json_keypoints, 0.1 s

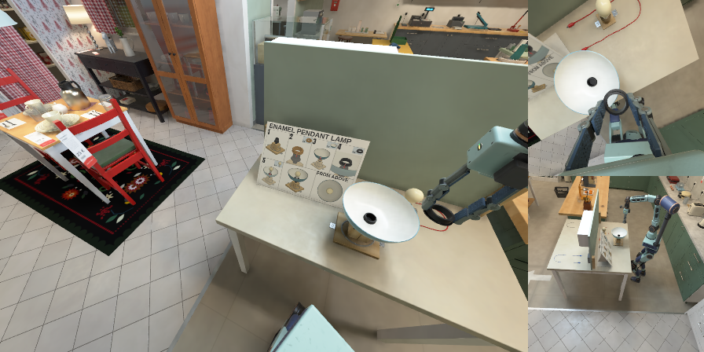R 429 79 326, 0 1 -100, 18 -98 -1, 49. Base. Head 48 47. Camera -26 194 670, 46 51 -73, 74 -67 0
{"arm": {"points": [428.7, 77.8, 446.2, 422.9, 112.6, 326.4, 435.4, 44.8, 325.9]}, "base": [0.0, 0.0, 0.000], "head": [0.837, 0.821]}

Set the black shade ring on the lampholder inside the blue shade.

{"arm": {"points": [428.3, 77.9, 446.2, 423.4, 109.0, 326.5, 434.4, 49.0, 326.0]}, "base": [20.4, -5.4, 0.041], "head": [0.835, 0.821]}
